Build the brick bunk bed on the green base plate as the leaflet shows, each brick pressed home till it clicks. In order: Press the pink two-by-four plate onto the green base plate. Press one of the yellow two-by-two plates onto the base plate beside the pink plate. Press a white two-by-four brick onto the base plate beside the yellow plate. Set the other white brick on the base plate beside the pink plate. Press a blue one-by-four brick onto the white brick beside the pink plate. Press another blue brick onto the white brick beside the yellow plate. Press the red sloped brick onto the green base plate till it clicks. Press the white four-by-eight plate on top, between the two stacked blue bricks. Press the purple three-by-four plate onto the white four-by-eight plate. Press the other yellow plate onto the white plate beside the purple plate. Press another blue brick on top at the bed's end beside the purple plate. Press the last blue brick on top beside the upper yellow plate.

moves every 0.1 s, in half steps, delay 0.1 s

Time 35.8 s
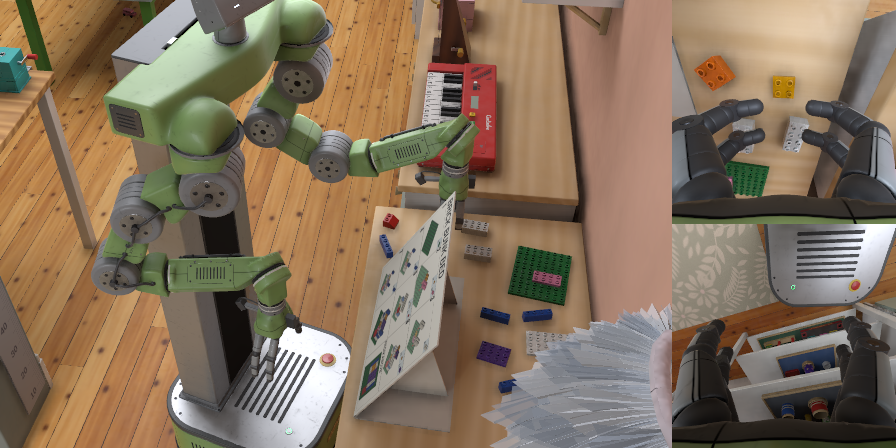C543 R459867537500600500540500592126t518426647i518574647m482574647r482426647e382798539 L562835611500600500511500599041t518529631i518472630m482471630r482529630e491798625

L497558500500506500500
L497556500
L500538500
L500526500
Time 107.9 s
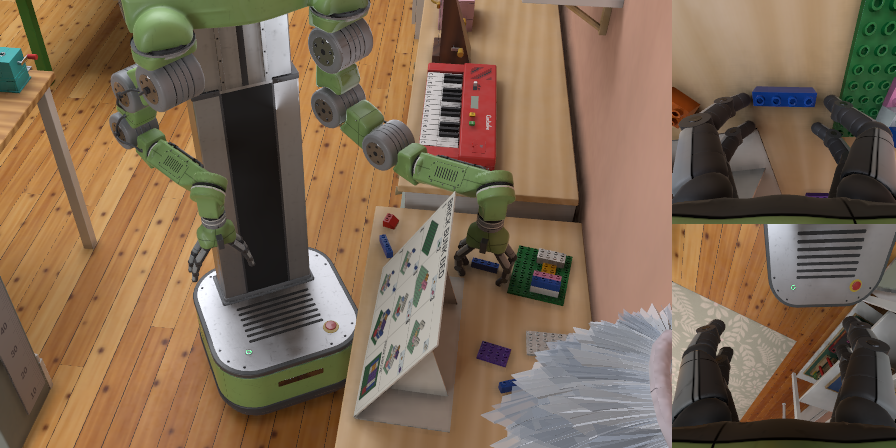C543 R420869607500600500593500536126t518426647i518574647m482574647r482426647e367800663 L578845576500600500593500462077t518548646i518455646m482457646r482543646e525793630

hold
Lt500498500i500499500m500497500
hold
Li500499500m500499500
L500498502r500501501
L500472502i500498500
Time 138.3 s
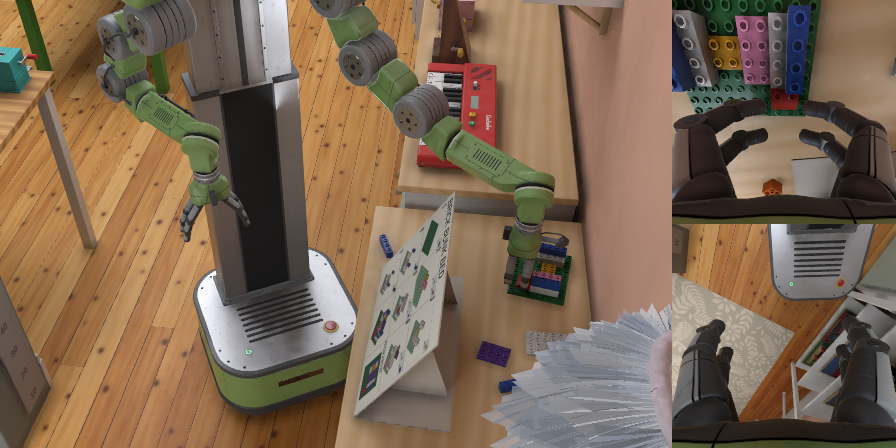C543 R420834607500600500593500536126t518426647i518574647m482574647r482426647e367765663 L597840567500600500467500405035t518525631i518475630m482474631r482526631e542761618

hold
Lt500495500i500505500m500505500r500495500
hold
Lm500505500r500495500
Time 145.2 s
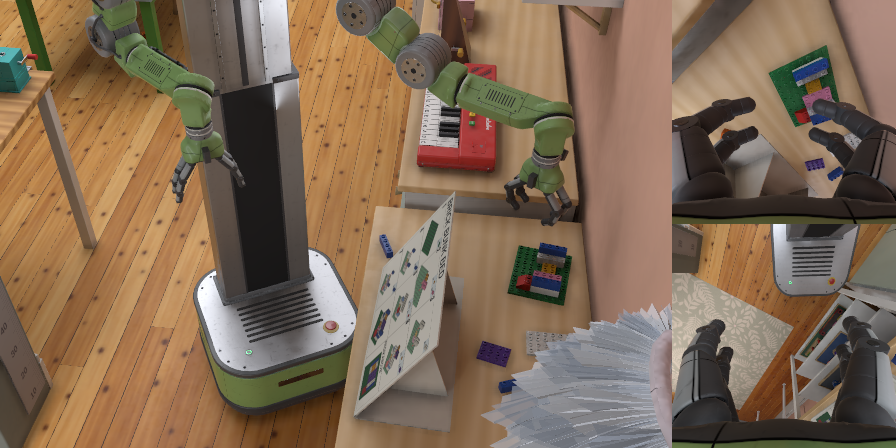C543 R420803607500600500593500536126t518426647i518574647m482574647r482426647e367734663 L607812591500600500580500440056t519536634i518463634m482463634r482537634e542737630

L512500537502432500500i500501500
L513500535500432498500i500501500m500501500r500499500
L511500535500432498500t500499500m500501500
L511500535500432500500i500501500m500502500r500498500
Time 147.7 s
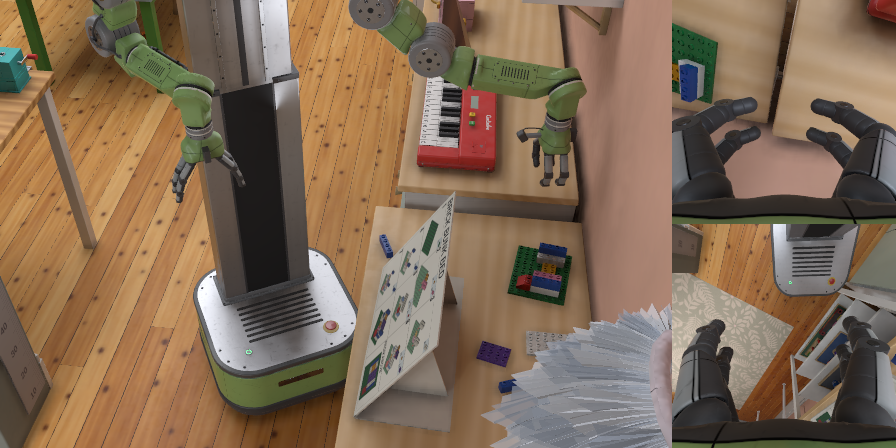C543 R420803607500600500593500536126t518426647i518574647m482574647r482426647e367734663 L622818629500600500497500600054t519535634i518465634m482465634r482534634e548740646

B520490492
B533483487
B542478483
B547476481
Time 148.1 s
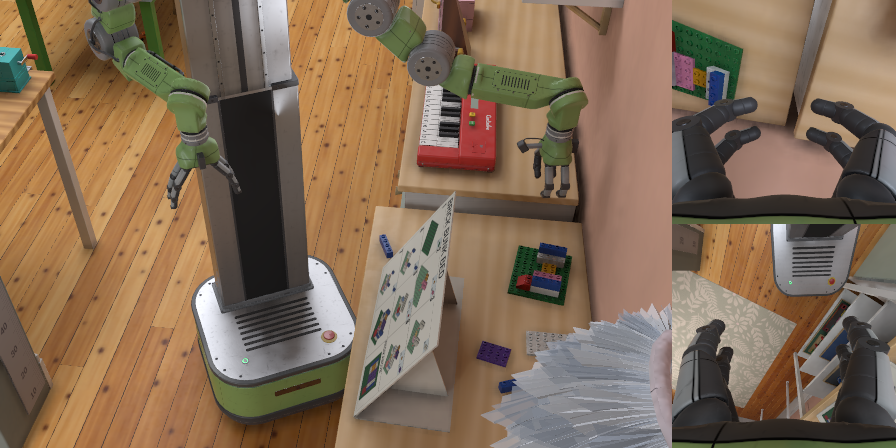C543 R417802595500600499595500532126t518426647i518574647m482574647r482426647e367734652 L619818610500600499500501600054t519535634i518465634m482465634r482534634e546740628

B548476482
B543478484
B532483487
B519490492
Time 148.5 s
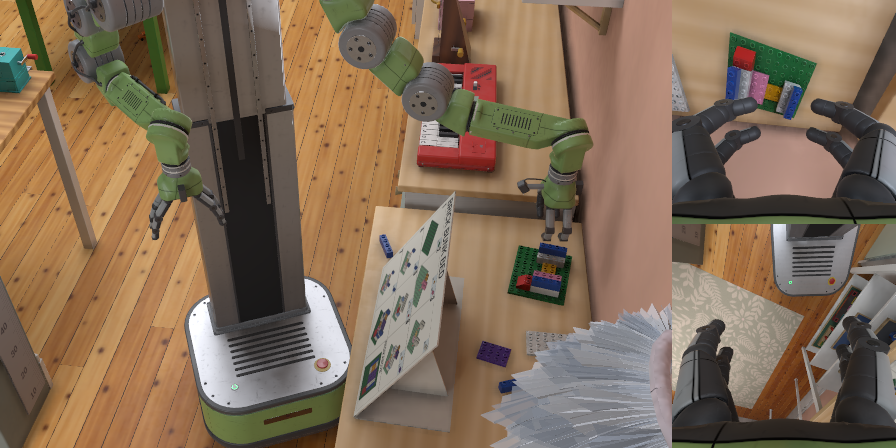C543 R410803571500600500596500527126t518426647i518574647m482574647r482426647e363733635 L613818576500600501506499600054t519535634i518465634m482465634r482534634e542740602

B508496496
B509497496
B520492492
B535486487
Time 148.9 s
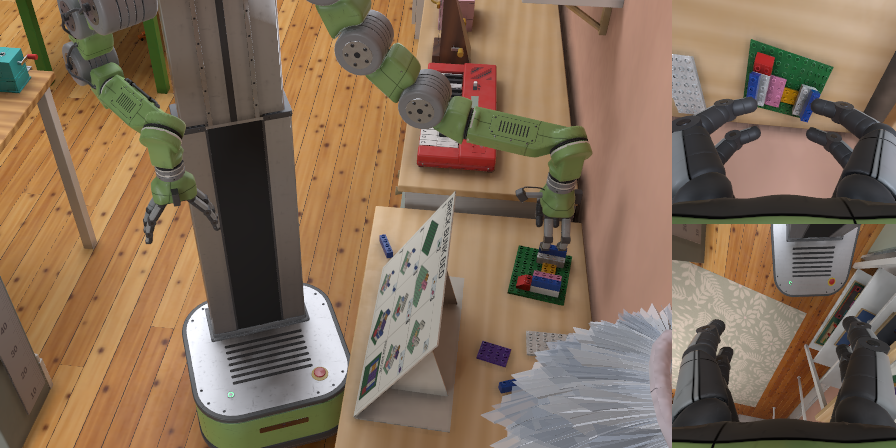C543 R409802570500600498597501525126t518426647i518574647m482574647r482426647e362733630 L612817570500600499508502600054t519535634i518465634m482465634r482534634e541740594

B544482483
L494500476504500500500 B549480481
B548480481
B543483483
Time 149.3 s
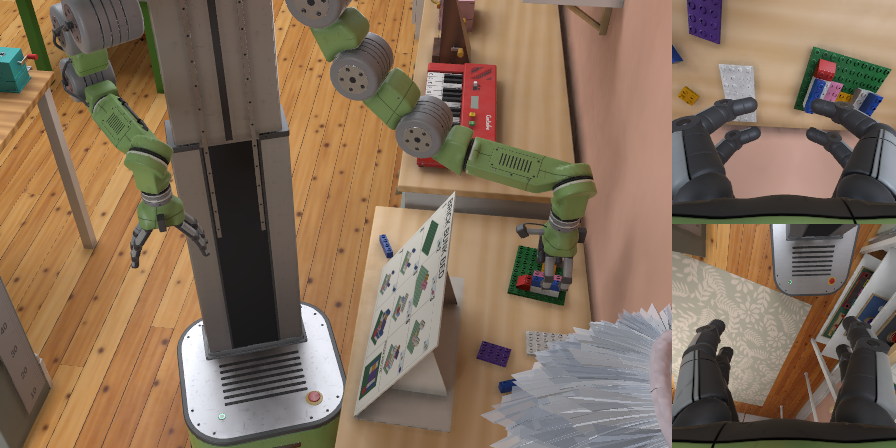C543 R403803547500600500598500520126t518426647i518574647m482574647r482426647e361734612 L606818537500600501513499599054t519535634i518465634m482465634r482534634e536739566

L501496516 B532487487
B519492492
hold
hold
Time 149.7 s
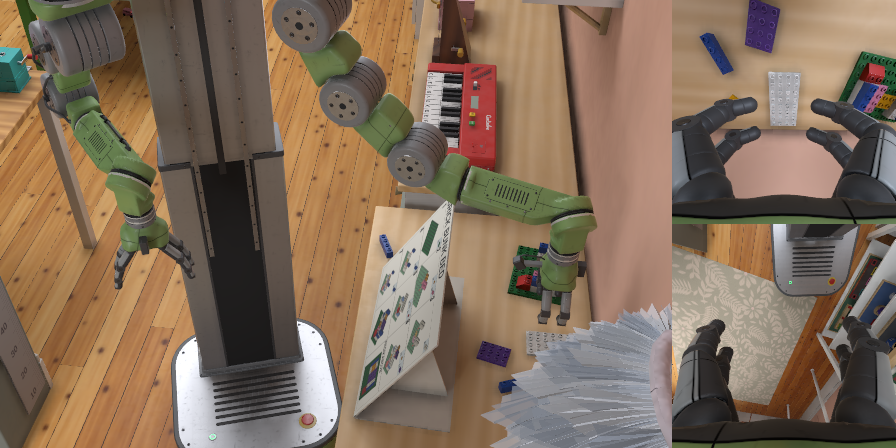C543 R400803539500600500598500518126t518426647i518574647m482574647r482426647e358733604 L603817524500600500515500599054t519535634i518465634m482465634r482534634e533740554

hold
hold
hold
hold
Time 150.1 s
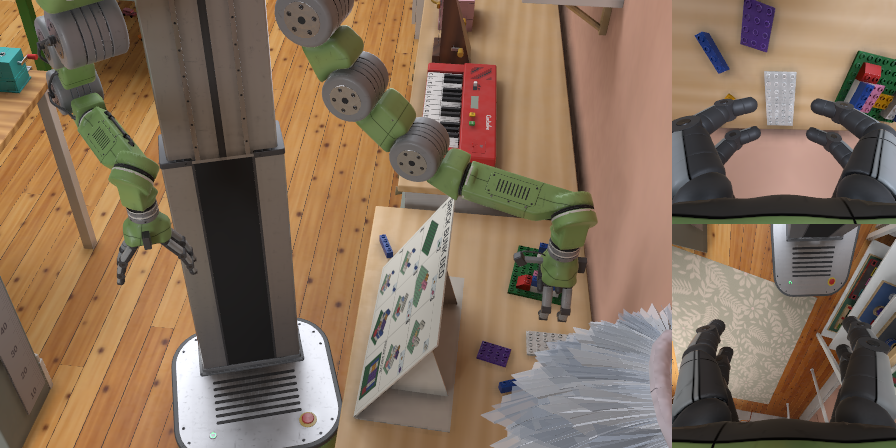C543 R400802540500600499598500518126t518426647i518574647m482574647r482426647e359734604 L603818525499600500515500599054t519535634i518465634m482465634r482534634e534739554

hold
hold
hold
hold
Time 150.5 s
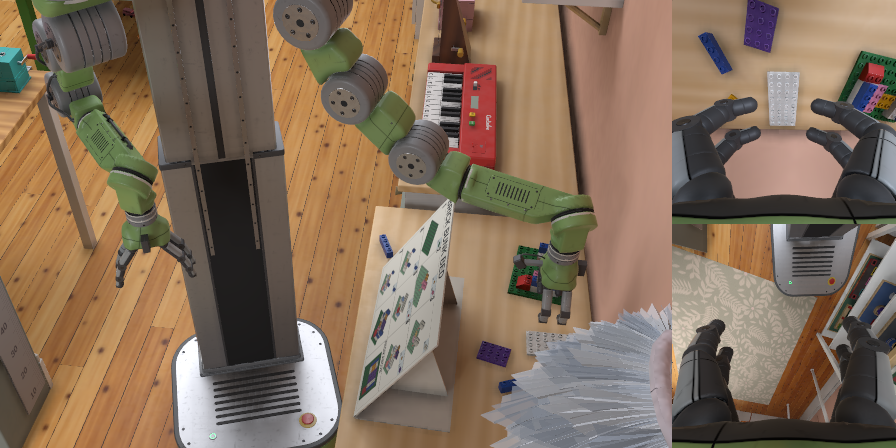C543 R400803539500600500598500518126t518426647i518574647m482574647r482426647e359734604 L603818524500600500515500599054t519535634i518465634m482465634r482534634e534739554

R498506502e500506500 L498504502e500506500
R498520500e500520500 L498518500e500520500
R498536498e500534500 L498536498e500534500
R498548498e502542500 L498546498e502540500
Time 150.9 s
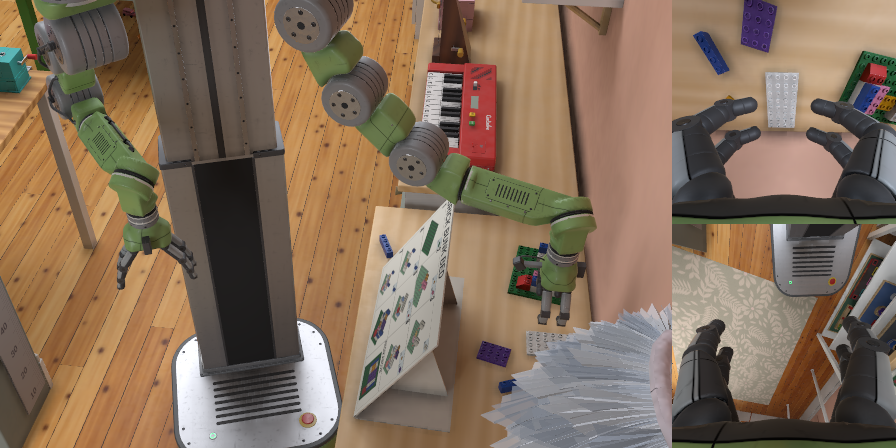C543 R400809539500600500598500518126t518426647i518574647m482574647r482426647e359738604 L603824524499600500515500599054t519535634i518465634m482465634r482534634e534743554

R498550500e500544500 L498548500e502540500
R498544502e500542500 L500542500e500542500
R498540502e500542500 L500538500e500544500
R498534502e500542502 L498530500e496544500
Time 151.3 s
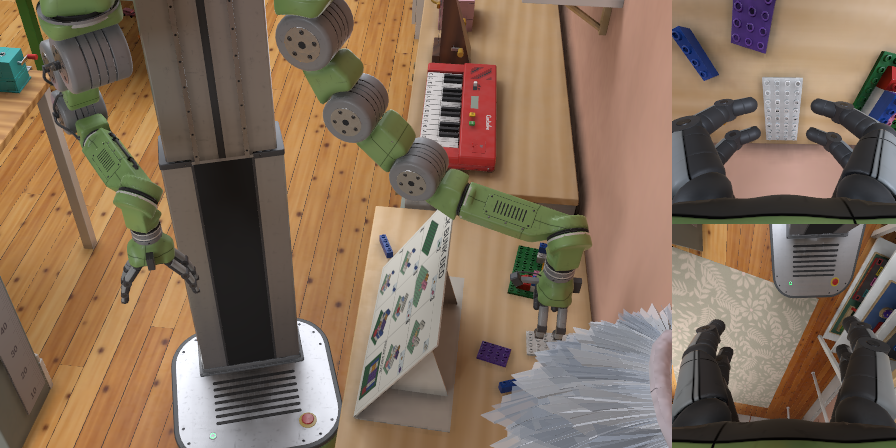C543 R400818539500600500598500518126t518426647i518574647m482574647r482426647e359747604 L603834524499600500515500599054t519535634i518465634m482465634r482534634e534753554

R498518500e500528502 L498516502e496532502
hold
hold
hold
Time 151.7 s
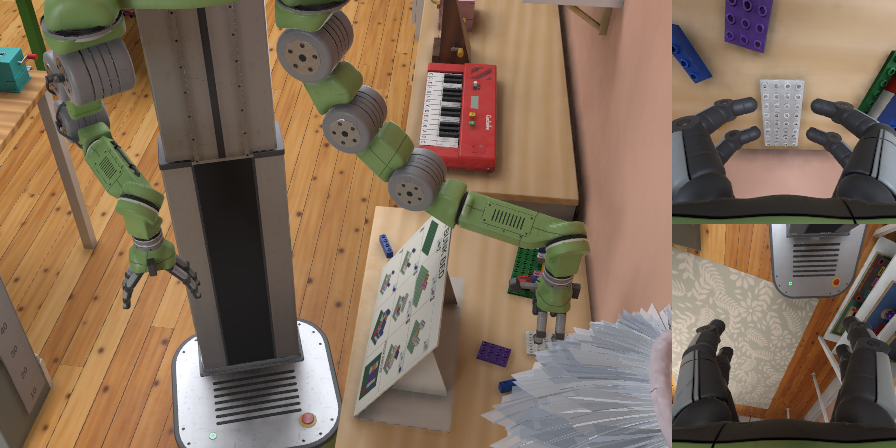C543 R400820539500600500598500518126t518426647i518574647m482574647r482426647e359751604 L603835524500600500515500599054t519535634i518465634m482465634r482534634e534757554

hold
L498524498
L500548498
L500548500
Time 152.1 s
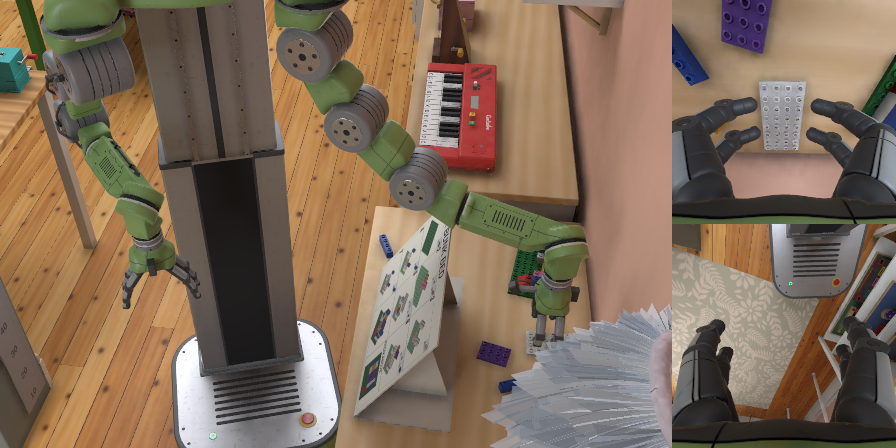C543 R400820539500600500598500518126t518426647i518574647m482574647r482426647e359751604 L603840524499600500515500599054t519535634i518465634m482465634r482534634e536756553

L500536500
L498526500498500498500
L498518500t500498497i500503496m500503496r500498496
L498510502t500497499i500503499m500502499r500498499
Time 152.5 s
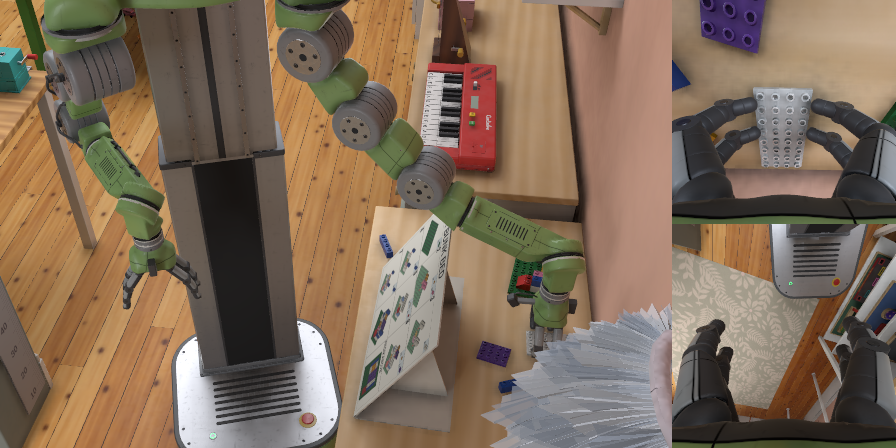C543 R400820539500600500598500518126t518426647i518574647m482574647r482426647e359751604 L603847524500600500515500599053t519534634i518466634m482466634r482534634e538754552

Lt500496500i500507499m500506499r500494499
L498502500
Lt500497500i500506499m500506499r500495499
Lt500497499
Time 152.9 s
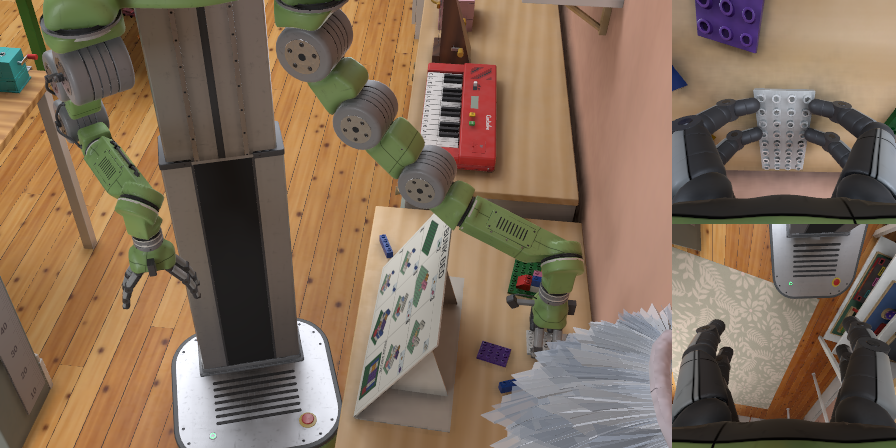C543 R400820539500600500598500518126t518426647i518574647m482574647r482426647e359751604 L603847524500600499515500599049t519532633i518468633m482468633r482532633e539753552

hold
Li500506498m500506498r500494498
Lt500495499i500507498m500507498r500493498
L498500502t500495498i500508497m500508497r500492497
L498490502
L496472500t500493498i500510497m500510497r500490497
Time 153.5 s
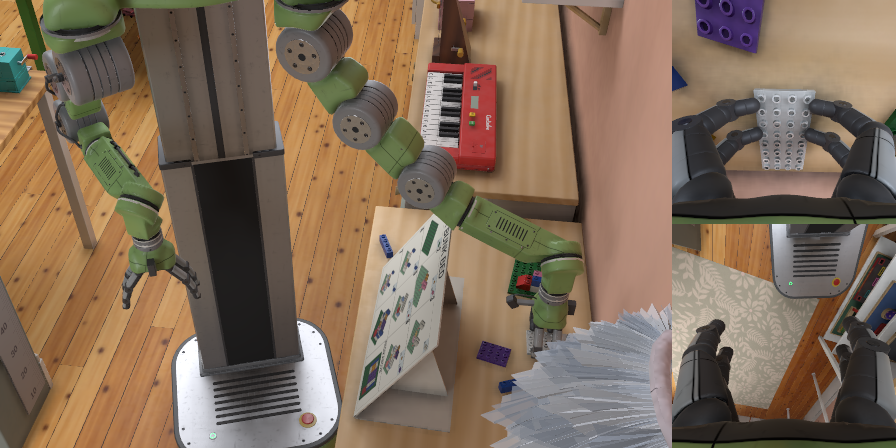C543 R400820539500600500598500518126t518426647i518574647m482574647r482426647e359751604 L603847524500600499515501599049t519533633i518468633m482468633r482532633e538754552

L489436489
L476404480500498500500t500492497i500512496m500512496r500488496
L468390479500482500500
L467392489500462500500t500491496i500514495m500514495r500486495
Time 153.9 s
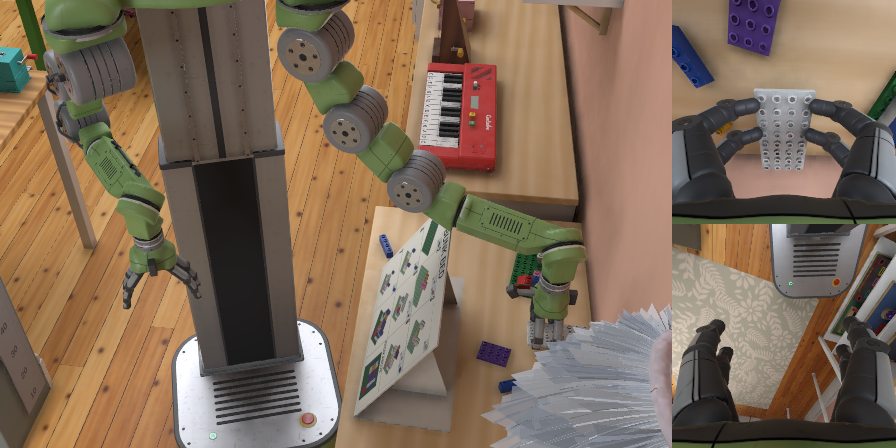C543 R400820539500600500598500518126t518426647i518574647m482574647r482426647e359751604 L599829521501600499510501600049t519533633i518468633m482468633r482532633e530759554

L482410520500446502500
L501430556500436502500t500489496i500516494m500516494r500484494
L519464579500432502500
L530494588500432502500t500488496i500518494m500517494r500482494
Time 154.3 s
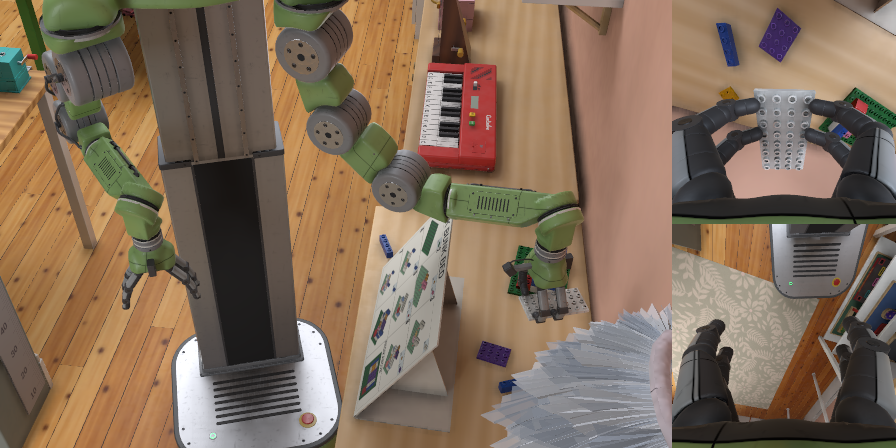C543 R400820539500600500598500518126t518426647i518574647m482574647r482426647e359751604 L598814528501600499471501596049t519533633i518468633m482468633r482532633e527759559

L534514589500432502500t500487495i500519493m500518493r500481493
L534524587502432502500m500519492r500480492
L534534587502432500500t500486495i500520492m500520492
L534540585500434498500
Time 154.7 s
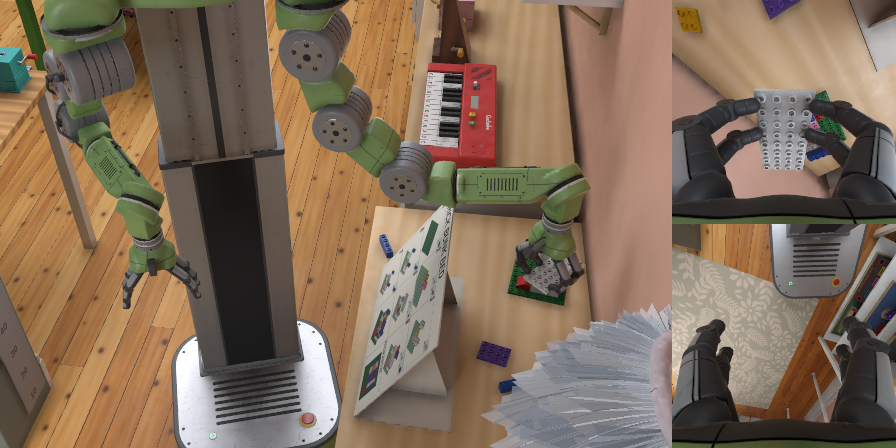C543 R400820539500600500598500518126t518426647i518574647m482574647r482426647e359751604 L606818547500600499427500569049t519532633i518468633m482468633r482532633e531760565

L531546580500442498500
L526546570502454500500
L517536551502474498500
L509524529500490498500
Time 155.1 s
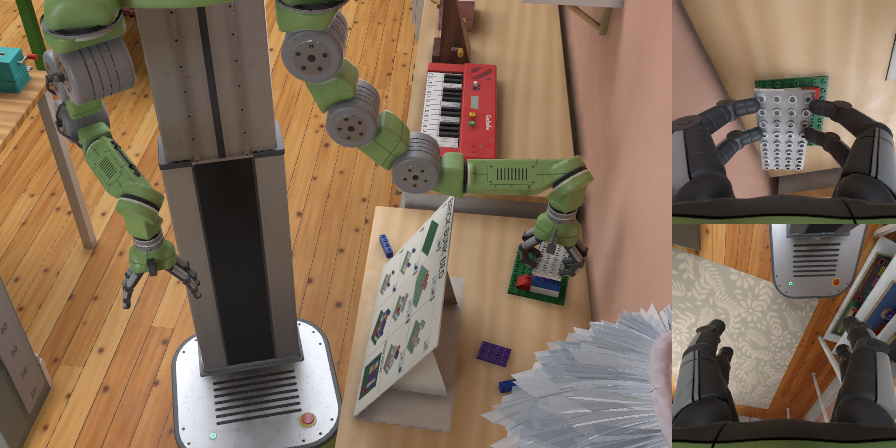C543 R400820539500600500598500518126t518426647i518574647m482574647r482426647e359751604 L612828564500600500406500535049t519532633i518468633m482468633r482532633e536758571

L503512512
L500502502502500498500
hold
hold
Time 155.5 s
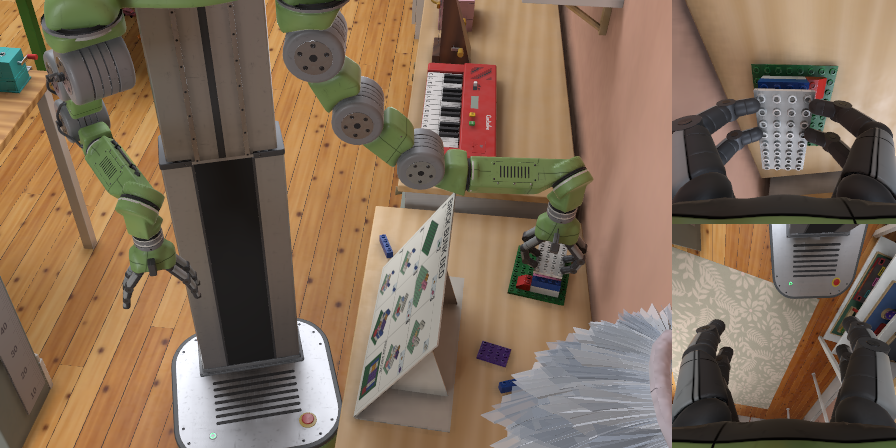C543 R400820539500600500598500518126t518426647i518574647m482574647r482426647e359751604 L613831566501600500405501533049t519532633i518468633m482468633r482532633e537758571

hold
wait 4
L498498498
hold
hold
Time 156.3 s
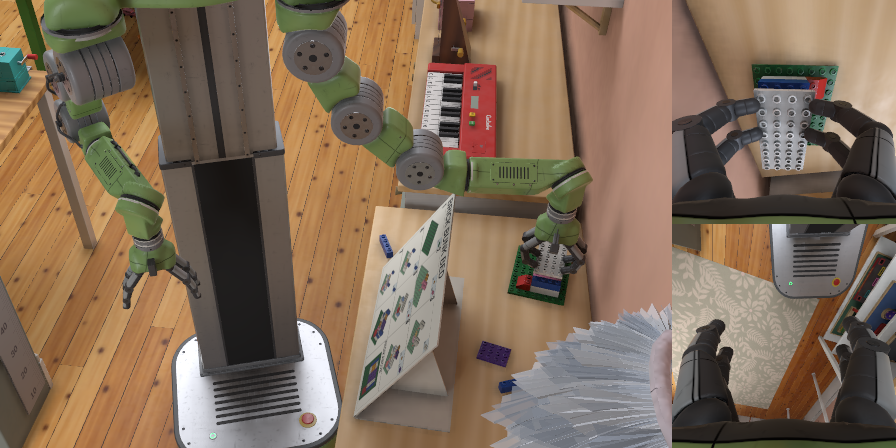C543 R400820539500600500598500518126t518426647i518574647m482574647r482426647e359751604 L613831566501600500406501533049t519532633i518468633m482468633r482532633e536758571

hold
L498506498
L498514496
L498512496
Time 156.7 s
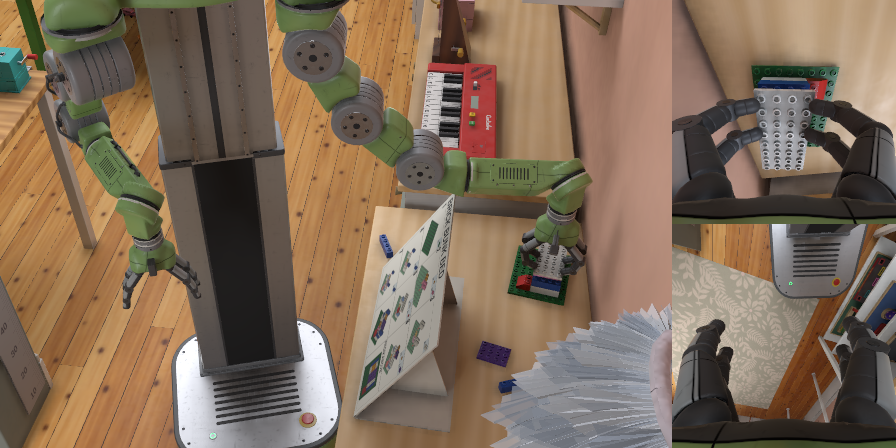C543 R400820539500600500598500518126t518426647i518574647m482574647r482426647e359751604 L613833566501600500406501533049t519532633i518468633m482468633r482532633e537758571

L498508498
L500506500
L500504500
L498502500
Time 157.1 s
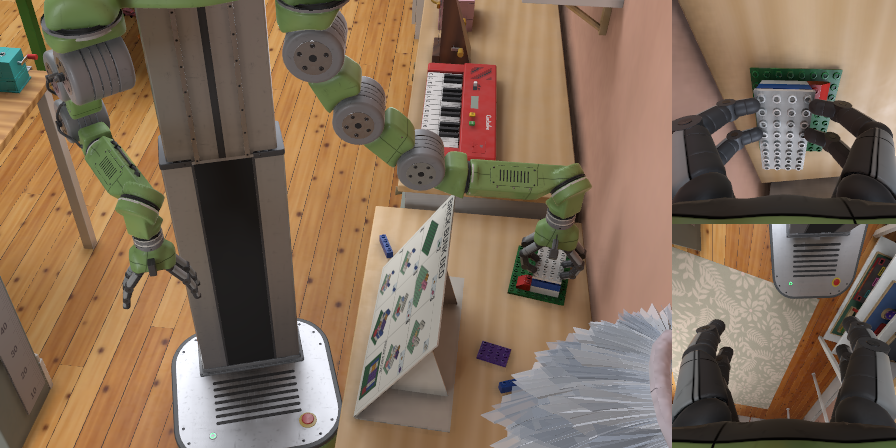C543 R400820539500600500598500518126t518426647i518574647m482574647r482426647e359751604 L613834566501600500406501533049t519532633i518468633m482468633r482532633e537758571

L496502500
L498502500
L498502500
hold
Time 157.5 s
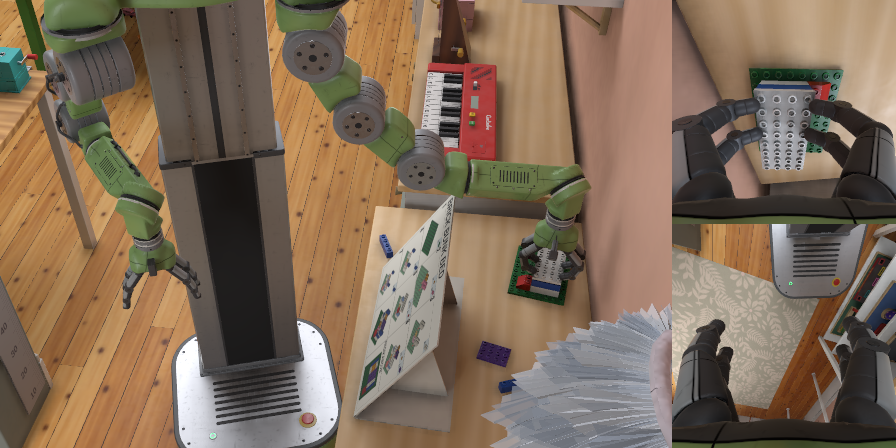C543 R400820539500600500598500518126t518426647i518574647m482574647r482426647e359751604 L613835566501600500406501533049t519532633i518468633m482468633r482532633e537758571

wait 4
L498500500
L500500502
hold
hold
hold
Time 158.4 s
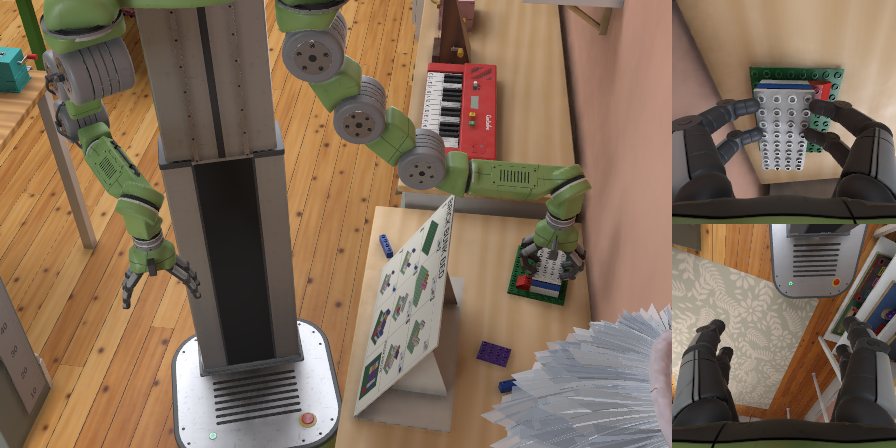C543 R400820539500600500598500518126t518426647i518574647m482574647r482426647e359751604 L613835566501600500406501533049t519532633i518468633m482469633r482532633e538758571

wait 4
L498504500
L498510500
L498516500
L498522500
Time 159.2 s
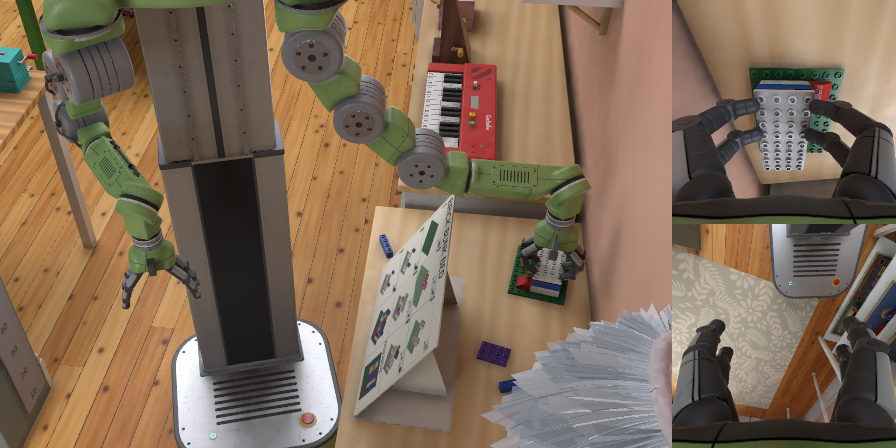C543 R400820539500600500598500518126t518426647i518574647m482574647r482426647e359751604 L614836566501600500406501533049t519532633i518468633m482469632r482532632e538757571

L498528500
L498530502
hold
hold
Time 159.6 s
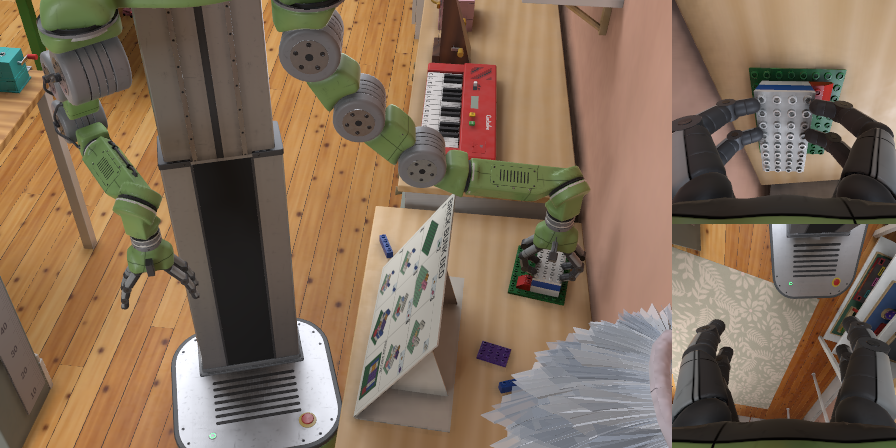C543 R399820539500600500598500518126t518426647i518574647m482574647r482426647e359751604 L614836566502600500406502533049t519533632i518468632m482469632r482532631e539757571

hold
hold
hold
L496514502
L496500502t500489497i500516495m500515495r500484496
